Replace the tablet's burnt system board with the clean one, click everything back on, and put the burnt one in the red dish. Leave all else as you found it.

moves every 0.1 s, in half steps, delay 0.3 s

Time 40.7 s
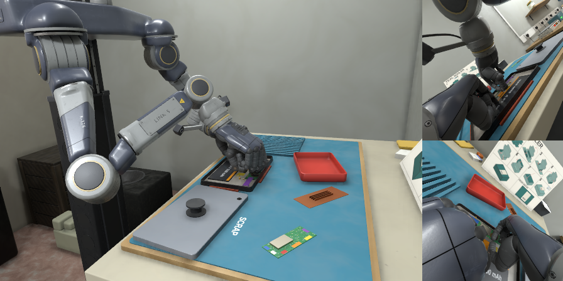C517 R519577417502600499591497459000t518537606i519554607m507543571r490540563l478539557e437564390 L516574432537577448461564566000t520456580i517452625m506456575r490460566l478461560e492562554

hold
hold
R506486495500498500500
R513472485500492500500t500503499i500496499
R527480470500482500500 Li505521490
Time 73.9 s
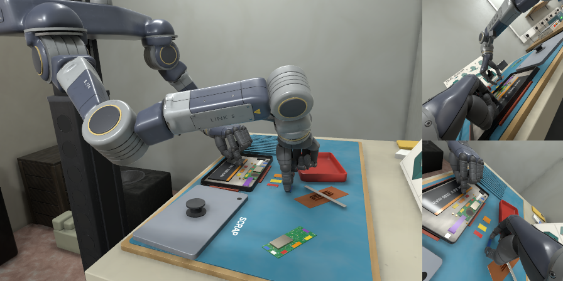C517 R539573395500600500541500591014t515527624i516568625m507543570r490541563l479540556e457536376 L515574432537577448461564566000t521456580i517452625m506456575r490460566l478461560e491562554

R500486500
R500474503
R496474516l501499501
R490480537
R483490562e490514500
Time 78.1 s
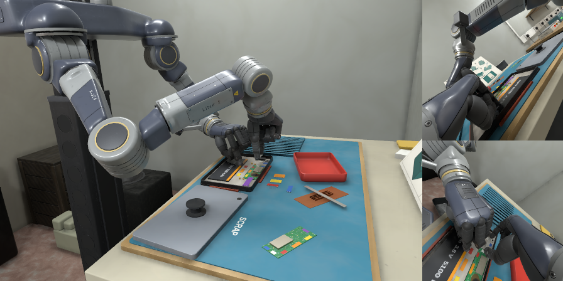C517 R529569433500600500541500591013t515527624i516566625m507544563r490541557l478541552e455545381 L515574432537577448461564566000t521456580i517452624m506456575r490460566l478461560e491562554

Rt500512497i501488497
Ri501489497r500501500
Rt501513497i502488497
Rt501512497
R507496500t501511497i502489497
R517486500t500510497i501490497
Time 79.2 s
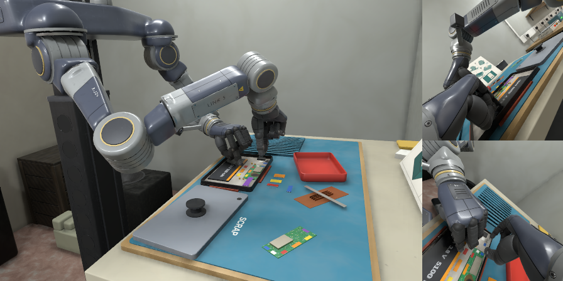C517 R533566433500600500541500591014t515527624i515566625m507545563r490543556l478542551e459542382 L515574432537577448461564566000t521456580i517452624m506456575r490460566l478461560e491562554

R508532499i503482494e498506503
R500522500t501513497i502488497e496504499
R498510499t500506498i501494498
Rt499505499i500495499m500500501r500500501l501499501
Rt499504499i500496499m500499502r500499502l501499502
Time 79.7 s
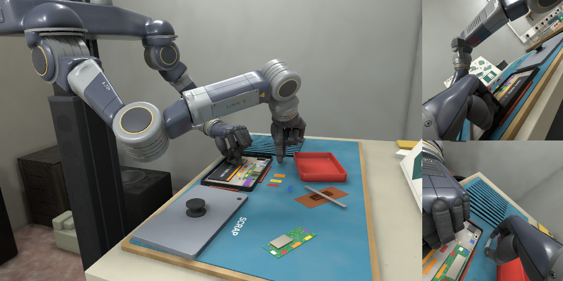C517 R543572433500600500541500591013t516528624i515567625m507545563r490543556l478542551e465539386 L515574432537577448461564566000t521456580i517452625m506456575r490460566l478461560e491562554

Rt500506499i501494499m500499503r500499502
Rt500504499i501495499
Rt500500499i500499499m500500505r500500502l501499504
Rt500495500i500504500r500498507l500499503
Rt500494500i500506500m499500507l501498504
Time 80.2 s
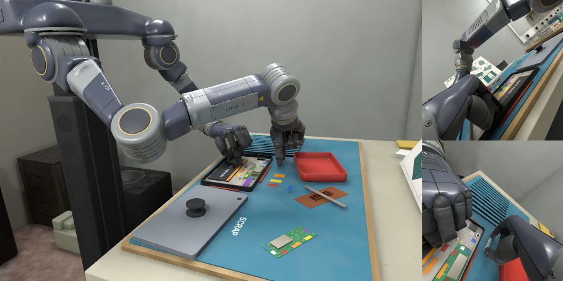C517 R543573433500600500541500591013t515528624i515567625m507544565r490542558l479541552e464540386 L515574432537577448461564566000t521456580i517452625m506456575r490460566l478461560e491562554

Rl501498503
Rm500499504r500500502l500499503
R500492500m500500502
R500478500r500500501
R496468495
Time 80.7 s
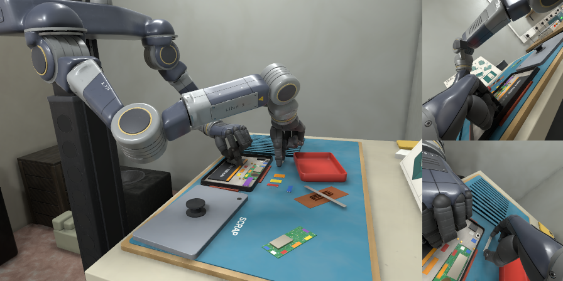C517 R543573433500600500541500591021t515522624i515572625m506544572r490540565l479539557e464540386 L515574432537577448461564566000t521456580i517452625m506456575r490460566l478461560e491562554

R486468485l500500501
R467476467 Li505526486
R450488447
R438498433e442520458
R431502425e434520458
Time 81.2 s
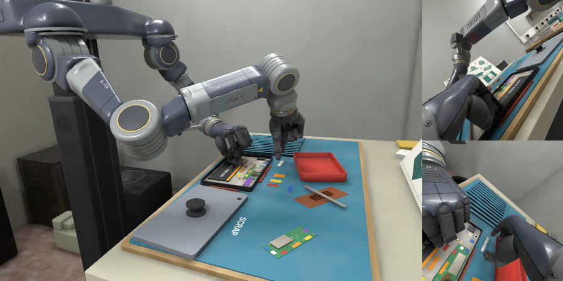C517 R541567431500600500541500591022t515521624i515573625m506543574r490540566l478539559e464538384 L515574432537577448461564566000t521456580i517452625m506456575r490460566l478461560e491562554

R434502428
R440502437
R455508453
R474520471 L503532502
R489522487 Li505525486
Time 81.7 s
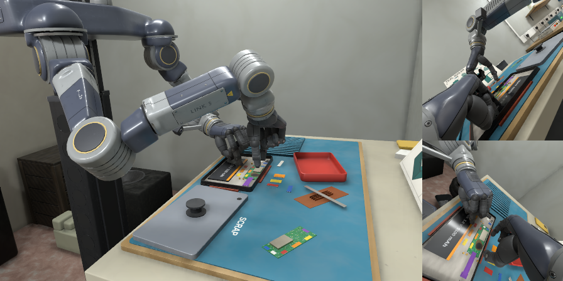C517 R525566413501600500541500591022t515521624i515573625m506544574r490540566l478539560e448544374 L515574432537577448460564566000t521456580i517452624m506456575r490460566l478461560e491562554

R498512496
R500504500
hold
hold
R502510501 Li505525486
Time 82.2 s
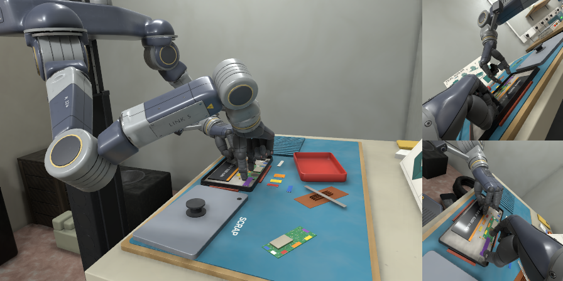C517 R518569406500600500541500591022t515521624i515573625m506544574r490540566l478539560e441548373 L515574432537577448460564566000t521456580i517452624m506456575r490460566l478461560e492562554

R500518500
R500520500
R500516500
hold
hold
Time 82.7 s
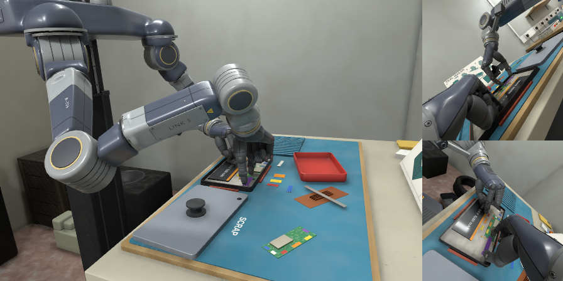C517 R518572406500600500541500591022t515521624i515573625m506544574r490540566l478539560e440548373 L515574432537577448461564566000t521456580i517452625m506456575r490460566l478461560e491562554

Rt500504500i500496500
hold
Rt500501500i499500500
Rt500507499i500495499m500500499r500500499l501501499
Rt501514497i501488497m500500497r500500497l501501498
Rt502520495i503482495l501500497
Ri502484496m500500497r500500497l501500497
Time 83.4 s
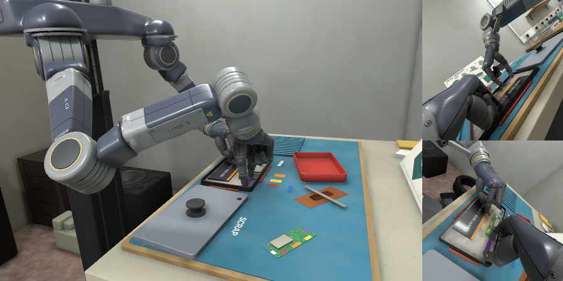C517 R518573406500600500541500591020t515522624i515571625m506544574r490540566l478539560e440549374 L515574432537577448461564566000t521456580i517452625m506456575r490460566l478461560e491562554

Rm500500497r500500497
R500502503m500500497r500500497l500500498
R500494503m500500497r500500497l500500498
R502484501
R500474500m500500497r500501497l500501498
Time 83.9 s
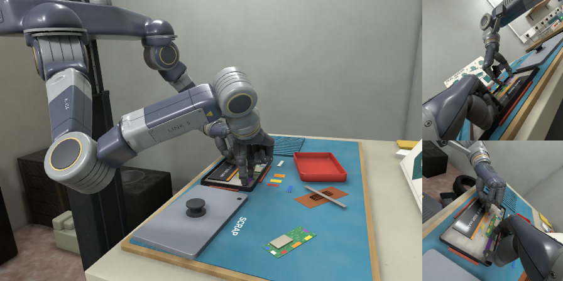C517 R518573406500600500541500591018t515523624i515569625m506544570r490540562l479539556e440549374 L515574432537577448461564566000t521456580i517452625m506456575r490460566l478461560e491562554

R499478502
Rm500500497l500501498
Rr499501498
hold
Rm500501499r499501499l500501499
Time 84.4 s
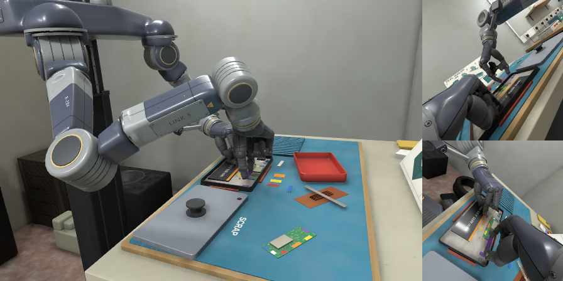C517 R518569406500600500541500591018t515524624i515569625m506544565r491541558l479540553e441547373 L515574432537577448461564566000t521456580i517452625m506456575r490460566l478461560e491562554

R503496492 L503522502
R510492480e505484489 L503502502
R519492464m500501499r500502499e509476487 L503486507i505524487
R527496443 L499474514
R526504440 L501468530500502500500i503514491
R517514456 L501470550499502502500i498493504
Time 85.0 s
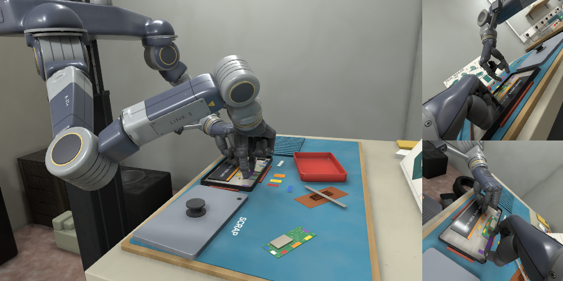C517 R519568404500600500541500591018t515524624i515569625m506545563r490542556l478542551e441546372 L516573432537578449460563567000t521456580i518458622m506456575r490460566l478461560e493562553

R510524475 L500474564499502502500i498488506
R504526491 L503474571498502503500i498489505
R500520500 L503474574499502504500i499494502e485432583
R498510503 L502474576499504504500e476424581
L501478567e467430570
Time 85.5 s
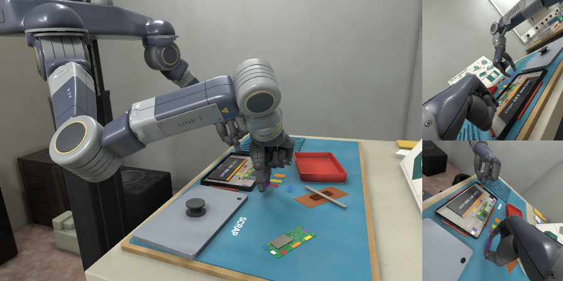C517 R525571391500600500541500591019t515524624i515569625m506545562r490543556l478542551e445541370 L516566442536579449460562567000t521457581i518458622m506456575r490460566l478461560e495553564

R497500500 L499484553499502502500
L498490533
L499496514
Li500501500
hold
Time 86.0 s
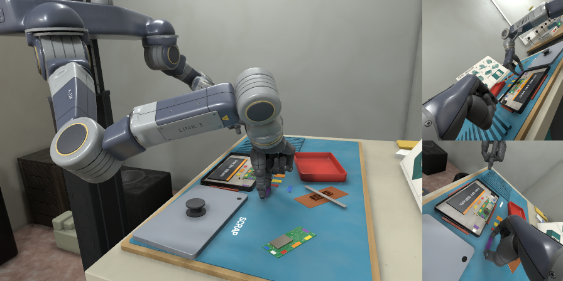C517 R525573391500600500541500591019t515524624i515569625m506545562r490543556l478542551e444542371 L517559460532579447460562568000t521456580i517452624m506456575r490460566l478461560e486536584

Li500500501
hold
hold
R497498500
hold
R497498500
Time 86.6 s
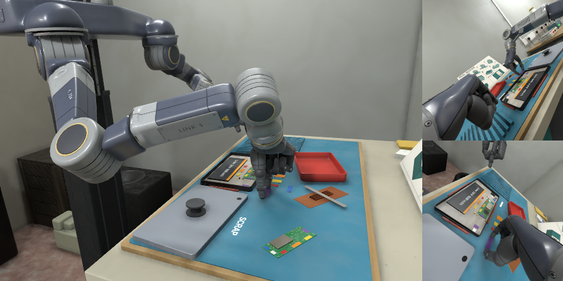C517 R525573391500600500541500591019t515524624i515569625m506545562r490543556l478542551e444542371 L517559462532579447460561568000t521456580i517453624m506456575r490460566l478461560e485534586

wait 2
R497500500
Rt501513497i502488497m500499503r500499502l500500501
Rt500505499i500497499m500499506r500498506l500499503
Rt500498500i500503500m500498508r500499506l501497506
Rm500500506r500498508l501498506
Rt500497500i500503500m500500503r500499505
Rm500500502r500499503l500500503
R499492502t500499500m500500502r500500501
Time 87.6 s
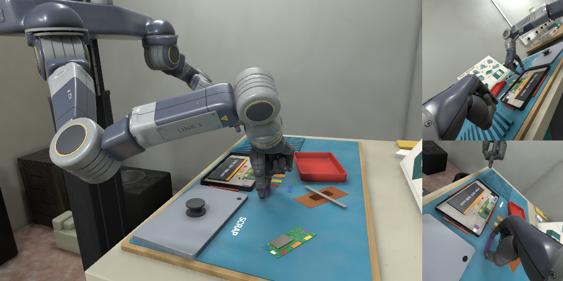C517 R525573391500600500541500591018t515524624i515570625m506543569r490541561l478539556e444542371 L517559462532579447460561568000t521456580i517453624m506456575r490460566l478461560e485534585

R499486502m500500502
R497480500m500500502
R497478500
R497486500
hold
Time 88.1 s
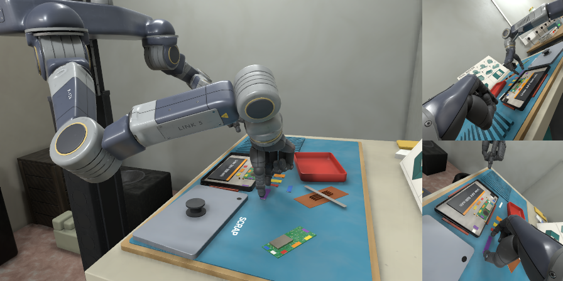C517 R525572391500600500541500591022t515521624i515573625m506544573r490540566l478539559e444542371 L517559462532579447460561568000t521456580i517453624m506456575r490460566l478461560e485534585

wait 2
Rt500497501i500504501
Rt500487502i499515502
Rt500476501i500526500
Rt500472498i500526497
Rt500480497i501517497
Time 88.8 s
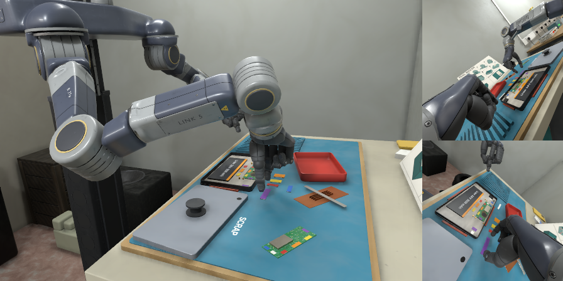C517 R525569391500600500541500591026t515519625i515576626m506543574r490540566l478539559e445541370 L517559462532579447460561568000t521456580i517453624m506456575r490460566l478461560e485534585

hold
hold
hold
R499494514t500503501i500496501
R499490532t500511501i499489501
